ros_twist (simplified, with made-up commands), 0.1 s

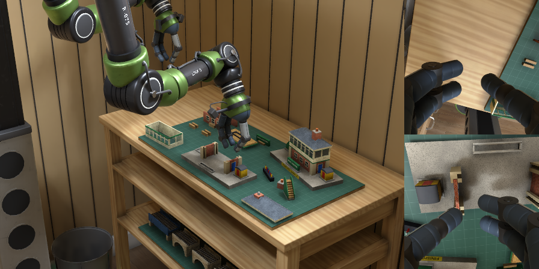R 482 -134 97, 0 10 -100, -5 99 10, 15, tips 0 -18 145, 12 15 147, -12 15 147. L 575 320 202, 0 0 -100, 23 -97 0, 18, tips 0 18 145, 12 -17 147, -12 -17 147. Base. Camera -471 -1318 862, 53 73 -44, 81 -59 -1

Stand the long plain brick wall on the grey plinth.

right_twist: {linear: {x: 0.121, y: 0.160, z: 0.099}, angular: {x: 0.02, y: -0.04, z: 0.98}}
right_gripper: {position: 0.018}
right_thumb: {thumb_x: 0.000, thumb_y: 0.000, thumb_z: 0.000}
right_index: {index_x: 0.000, index_y: 0.000, index_z: 0.000}
right_middle: {middle_x: 0.000, middle_y: 0.000, middle_z: 0.000}
left_twist: {linear: {x: -0.002, y: 0.016, z: 0.030}, angular: {x: 0.01, y: -0.01, z: 0.13}}
left_gripper: {position: 0.017}
left_thumb: {thumb_x: 0.000, thumb_y: 0.000, thumb_z: 0.000}
left_index: {index_x: 0.000, index_y: 0.000, index_z: 0.000}
left_middle: {middle_x: 0.000, middle_y: 0.000, middle_z: 0.000}
cmd_vel: {linear: {x: 0.000, y: 0.000}, angular: {z: 0.00}}
